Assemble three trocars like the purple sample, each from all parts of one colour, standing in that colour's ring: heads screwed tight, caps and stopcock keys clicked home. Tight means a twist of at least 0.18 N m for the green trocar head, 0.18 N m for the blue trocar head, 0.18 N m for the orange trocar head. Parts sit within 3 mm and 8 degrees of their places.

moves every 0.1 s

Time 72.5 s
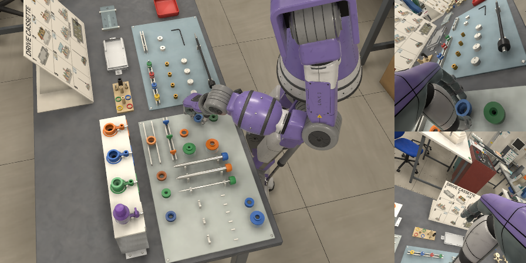C556 R486667487500600500401500511096t515488623i521606624m504606625r487607622e511629559 L502781458500600500569500428027t515475624i524433625m506434625r490460566e585730411

Lt500501500i500504500m500499500
Li500504500
Lt500495499i500500499m500503499
Lt501489498i500501499m500506498r500500497
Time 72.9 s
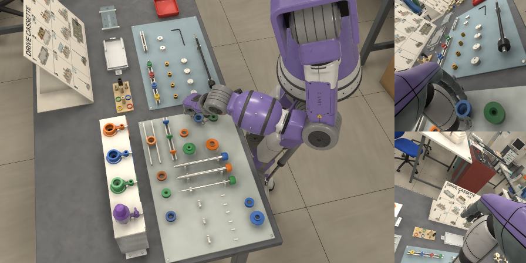C556 R486667487500600500401500511096t515488623i521606624m504606625r487607622e511629559 L502781458500600500569500428026t515475624i524434625m506434625r490460566e585730411

Lt501491499m500505499
Li499503500r500500497
L500494500r500500497
L500485500t500492498r500500497
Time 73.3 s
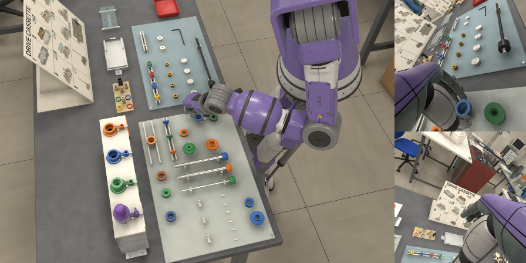C556 R486667487500600500401500511096t515488623i521606624m504606625r487607622e511629559 L502780458500600500569500428025t516474625i523434625m507434626r490460562e585730411

L497472497m500505498r500500497
L491458491501499500500i500504499r500499497
L481453482501498500500t500491498e480502491
L470456472500496500500t500490498i499505499m499506498r500499498
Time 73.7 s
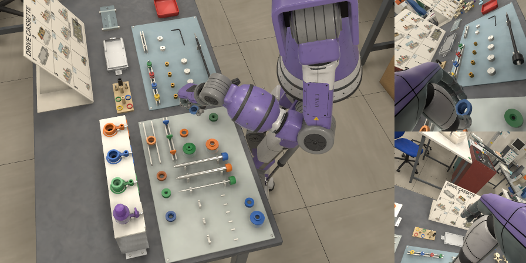C556 R486667487500600500401500511096t515488623i521606624m504606625r487607622e511629559 L497764453499600501571501429025t516474624i524434625m507435625r490459558e581730408

L462465464500494499500t500489498r500499498
L457470459500493499500
L457475457500493500500t500489497r500499499
L456476456499493500500
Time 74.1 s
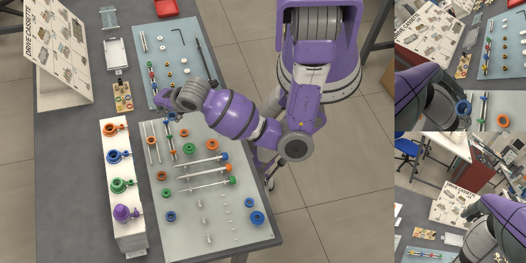C556 R486667487500600500401500511096t515488623i521606624m504606625r487607622e511629559 L482753439500600500576500435025t515474624i523434626m506435625r490458556e565730402

L456478458499493500500e461491488
L453480458500492500500
L451485457500492501500
L450490457500493501500
